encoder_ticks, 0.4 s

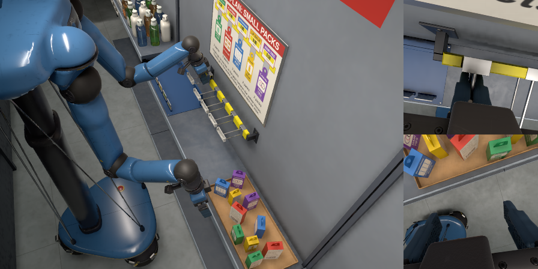R joints 45 2 122 11 -111 -34, 377 -459 987, 29 -3 -96, -10 -99 0, 94. L joints -13 23 103 -5 -107 13, 595 119 1036, 32 2 -95, 5 -100 0, 8. Torso joints 751. Base. Camera 141 -951 1988, 26 60 -76, 94 -35 4
2565,2068,3440,2177,789,1657,94,1903,2305,3216,1988,832,2197,8,751,0,0,2048

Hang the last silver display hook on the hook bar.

2565,2069,3439,2177,789,1657,94,1901,2285,3198,1987,876,2201,0,751,0,0,2048
